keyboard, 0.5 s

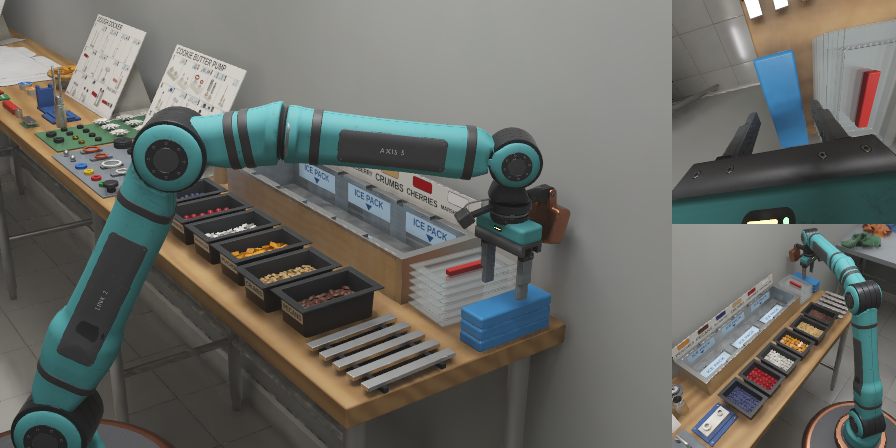R 282 680 1385, 0 100 0, -56 0 83, 70. Camera 782, 0 38 92, 100 1 0

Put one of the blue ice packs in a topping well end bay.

> a1 f16 w2 k1
